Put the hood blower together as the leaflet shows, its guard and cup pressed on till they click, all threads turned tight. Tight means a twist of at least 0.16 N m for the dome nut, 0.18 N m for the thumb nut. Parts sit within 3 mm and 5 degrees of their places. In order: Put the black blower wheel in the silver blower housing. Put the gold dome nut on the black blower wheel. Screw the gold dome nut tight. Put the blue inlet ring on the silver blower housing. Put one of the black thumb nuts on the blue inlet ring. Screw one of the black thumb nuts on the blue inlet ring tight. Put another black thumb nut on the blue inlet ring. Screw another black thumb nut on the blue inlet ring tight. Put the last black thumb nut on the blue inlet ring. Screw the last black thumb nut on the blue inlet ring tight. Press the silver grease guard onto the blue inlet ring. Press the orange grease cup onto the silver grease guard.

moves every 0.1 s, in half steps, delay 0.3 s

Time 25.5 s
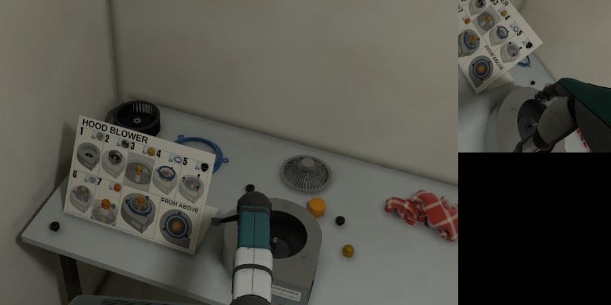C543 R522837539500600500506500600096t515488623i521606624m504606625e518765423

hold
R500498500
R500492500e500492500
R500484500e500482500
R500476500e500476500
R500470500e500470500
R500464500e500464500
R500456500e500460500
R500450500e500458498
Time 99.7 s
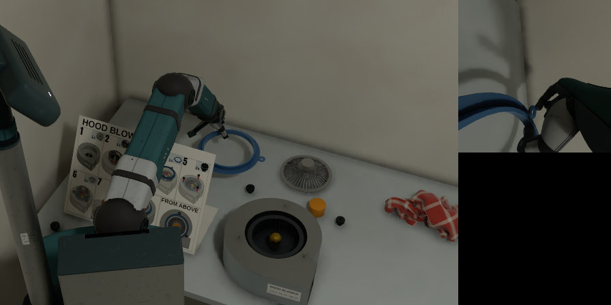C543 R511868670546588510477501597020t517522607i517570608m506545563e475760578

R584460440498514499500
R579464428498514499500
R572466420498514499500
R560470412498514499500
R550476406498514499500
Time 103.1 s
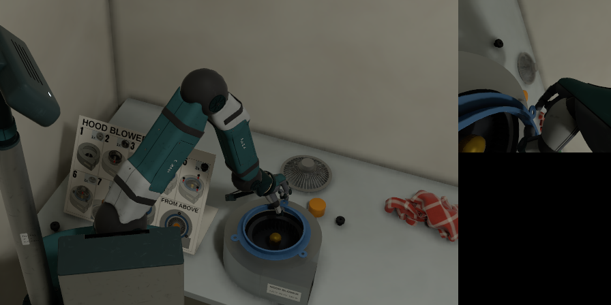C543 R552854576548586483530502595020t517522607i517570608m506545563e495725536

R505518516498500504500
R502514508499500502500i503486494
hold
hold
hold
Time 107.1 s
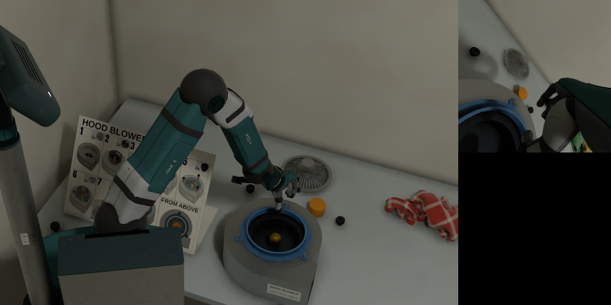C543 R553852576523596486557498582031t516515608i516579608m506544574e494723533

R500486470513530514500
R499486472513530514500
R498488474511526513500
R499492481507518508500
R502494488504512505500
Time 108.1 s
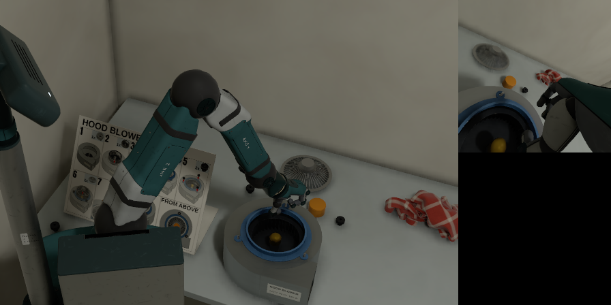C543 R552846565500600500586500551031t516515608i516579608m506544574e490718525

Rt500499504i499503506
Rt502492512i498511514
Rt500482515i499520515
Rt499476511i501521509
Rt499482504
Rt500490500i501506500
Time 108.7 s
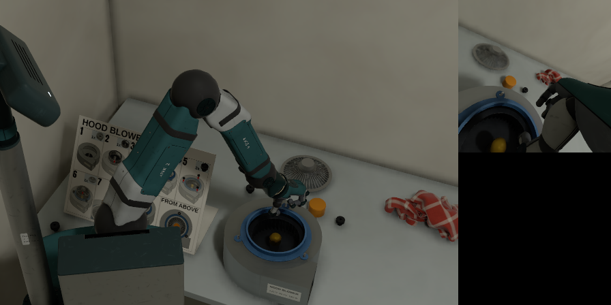C543 R551846565500600500586500551040t517510616i514587619m506544574e490718525

Rt499496499
hold
R504500502t499510501i499495501
R517502511t500516501i500487501
R534504520t500515501i500487501
R556508534t500512500
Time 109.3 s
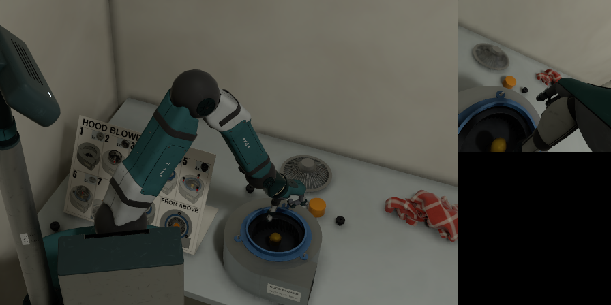C543 R551846565500600500586500551071t515488623i516605624m506544574e490718525

R570514546t500513500i500492499
R579524551t500514500i500490500
R581532552t500512500i500489500
R578540550t500503500i500489500
R576546549501498498500t500502500i500495500
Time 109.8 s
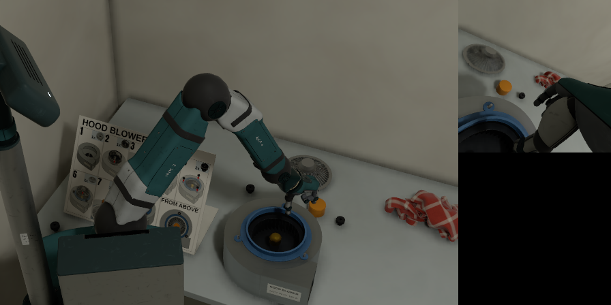C543 R563848572500600500586500551043t515508624i515589626m506544574e497723529

R573552546t500501500i500496500
R570558544t500498500i500499500
R561554539t500504499i500493499m500500499
R549546531t500501500i500499500m499500500
R534534520t500507499i500494499m500500499
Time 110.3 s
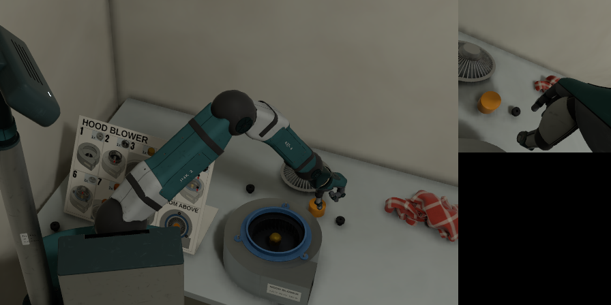C543 R584860586499600499586501552027t515518624i515576626m506544574e511742538

R520522513t500501500i500502500m500500501
R508510506
R502502501
Rt500498500
hold
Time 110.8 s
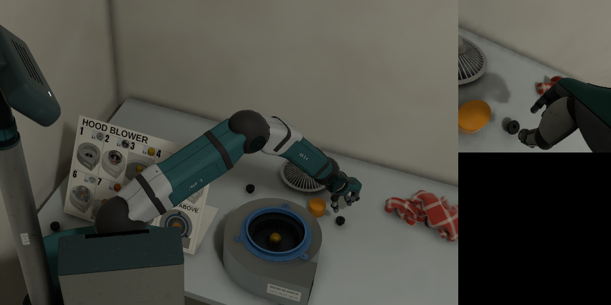C543 R596871594499600500586501552020t515522624i516571625m506544574e519758543

hold
hold
R499500502
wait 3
R498518499
R498536499
R500544500
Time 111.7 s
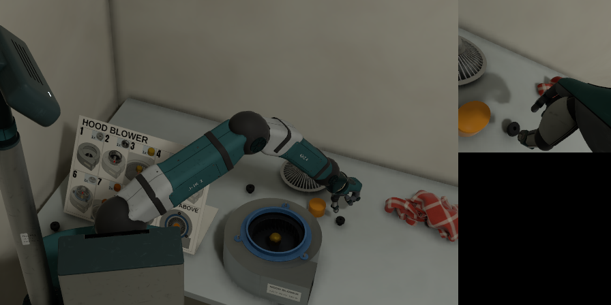C543 R596872594500600500586500552024t515520624i515573625m506544575e519759543

R501544498
R501536498
R500526500
R500522500
R500520500
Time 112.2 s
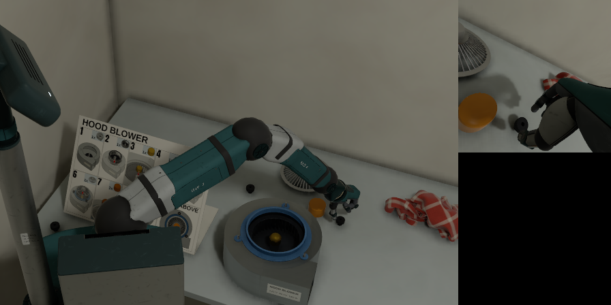C543 R596881594500600500586500552024t515520624i515573625m506544575e521765544

hold
hold
hold
Rt500505500i499496500
R500500500
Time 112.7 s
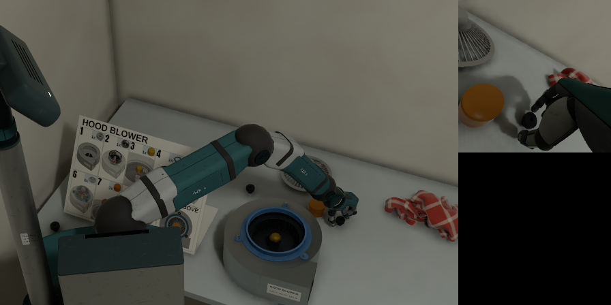C543 R596886594500600500586500552024t515519624i515573625m506544575e522770545

Ri500496500
Rt500503500i500496500
Rt500503500i500496500
Ri500496500
Rt500503500i500495500
Rt500503500i500495500
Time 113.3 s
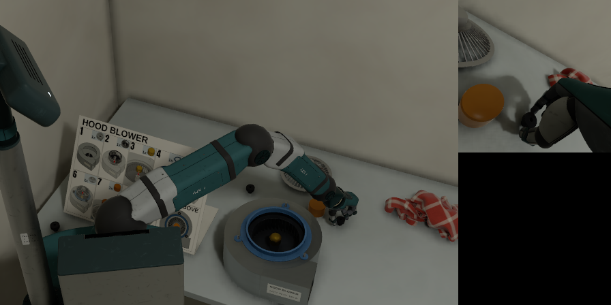C543 R596886594500600500586500552017t515524624i515569625m506544575e522769545

Rt500503500i500495500
Rt500501500i500498499
Rt500507499i501493498m500500498
Rt501513497i502487496m500500497
Rt501515496i502486496
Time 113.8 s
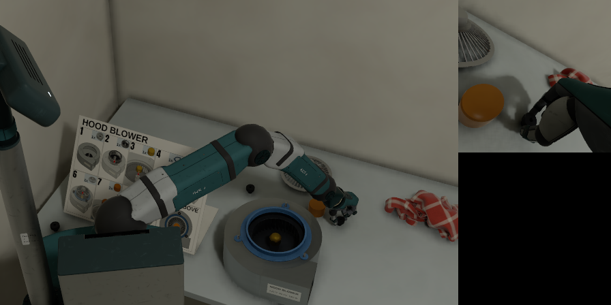C543 R596886594500600500586500552011t515527624i515564626m506544575e522769545

Rt501516495i502485495m500500497
Rm500500497
Rm500500497
Rm500500497
hold
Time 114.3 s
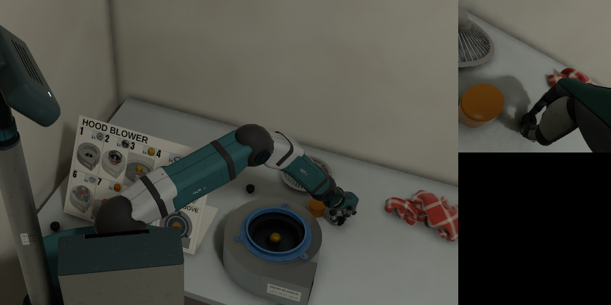C543 R596886594500600500586500552009t515529624i515562625m506544571e522769545

Rt502515496m500500497
R500488500
R498464499m500500497
R491442486500502500500
R484430467500504500500m500500497
R476426451500504500500
R470426446499506502500
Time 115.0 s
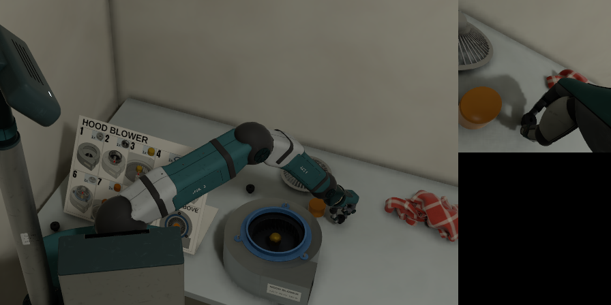C543 R596883594500600500586500552009t515529624i515562625m507544566e521767544

R469428443499506502500
R468428440499506502500
R466430437499506502500
R463436433499508502500
R460444431499508502500
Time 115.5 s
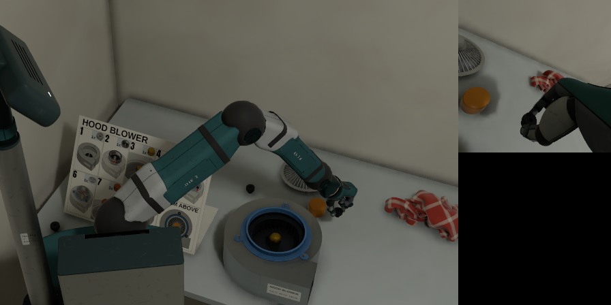C543 R590863581501600501588499548009t515529624i515562625m507544563e514745536

R454452428499508502500
R450464424499510502500
R445478421499510502500
R444494423499510502500
R444510425499510502500
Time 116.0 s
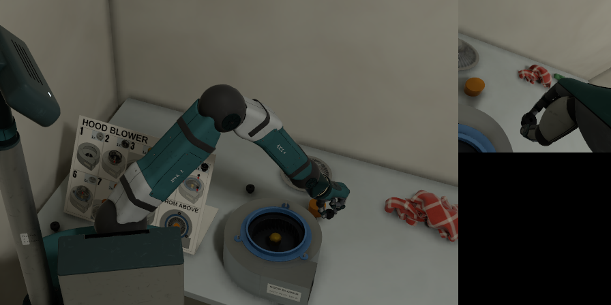C543 R579846563501600500591499541009t515529624i515562625m507544563e502726525

R455522440499510502500
R471530460
R486528479
R496514491
R500504496
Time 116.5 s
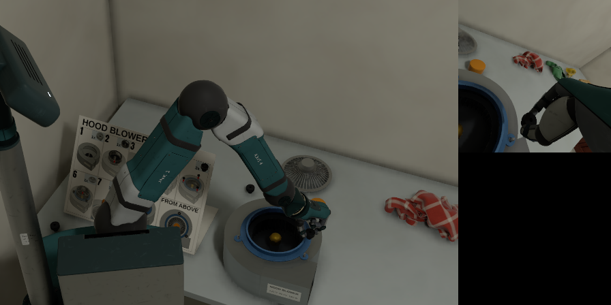C543 R564846544500600501595499532009t515529624i515562625m507544563e494718517

R501500498500500500500
hold
R503508499
R505526498500502500500
R507532499
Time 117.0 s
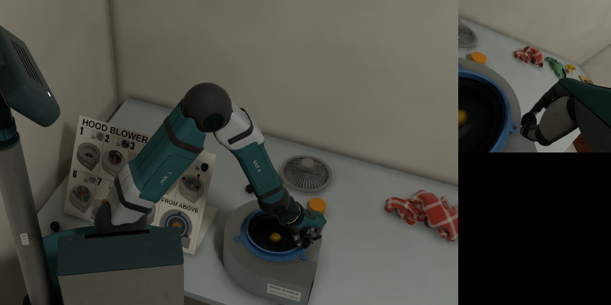C543 R562849541500600500595500531009t515529624i515562625m507544563e496719516

R504526500
R500518500
R498516499
R500512500
hold
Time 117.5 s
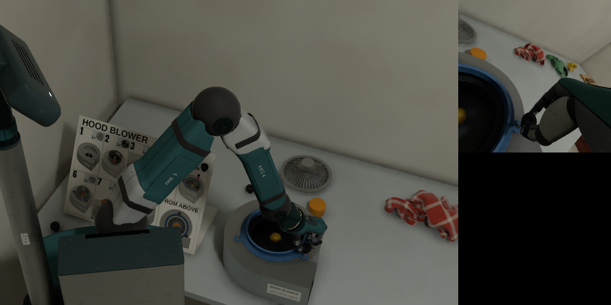C543 R563855541500600500595500530009t515529624i515562625m507544563e501723518

hold
hold
R500506500
R500510500t501512497i502489497m500501500
Rt500504499i500496499m500501500
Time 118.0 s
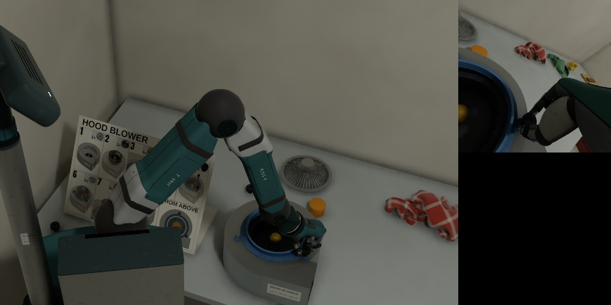C543 R563858541500600500595500530009t515529624i515562625m507544563e503724518

Rt500499500i500501500m500499500
Rt500497500i500503500m500499500
Rt500495500i500505500
Rt500494500i500508500m500500504
Rt500496500i500506500m500500507
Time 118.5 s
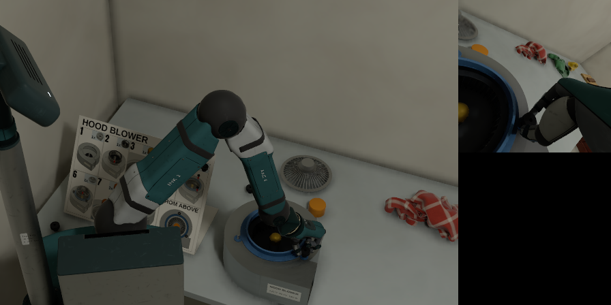C543 R563859541500600500595500530011t516527624i515563625m507545563e504725519

Rt500499500m500501507
Rm499500506
Rm499500505
R502502501
R505502503m500500502
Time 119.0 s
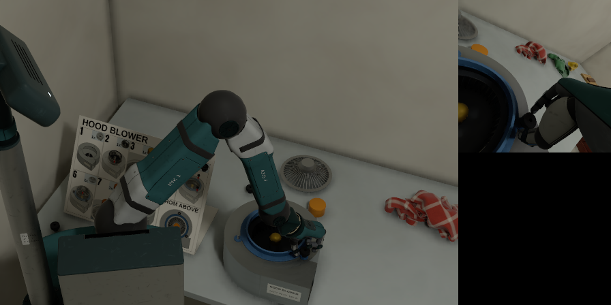C543 R563859541500600500595500530020t515522624i515571625m507544569e504725519

R511502506
R511502513500498500500
R509500521500496500500
R513496523500496500500
R517496520t502506500
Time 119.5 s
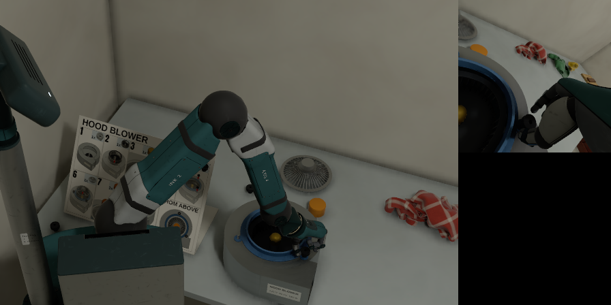C543 R564859542500600500595500530021t515521624i515571625m506544574e505726519

R519498515501498498500t502509499
R522502509t500511499
R524502501500500500500t498512498
R525502495500502500500t496512498
R520500488501504498500t493508499
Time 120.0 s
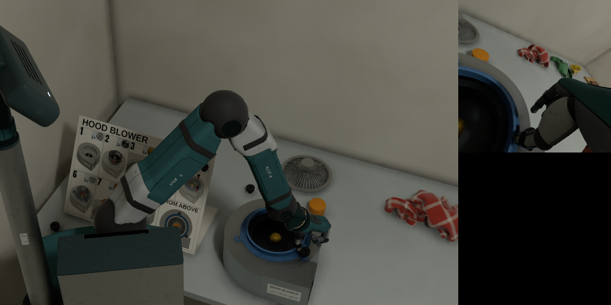C543 R567859546500600500594500533027t518515625i515571625m506544574e505727521

R514500482501504498500t493504499
R506500480500504500500t495500500
R500500479500504500500t497497500
R494500481500504500500t499495501
R490500481t502494501
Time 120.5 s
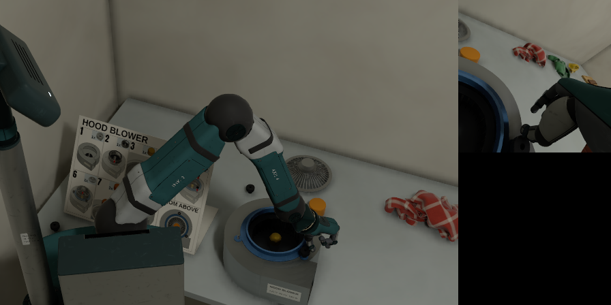C543 R573859545500600500595500530013t515529623i515571625m506544574e507729520

R483500484t503493501
R480500491t503492502
R476502499t503491502
R477502506500498500500t504492501
R480502512500496500500t505493501
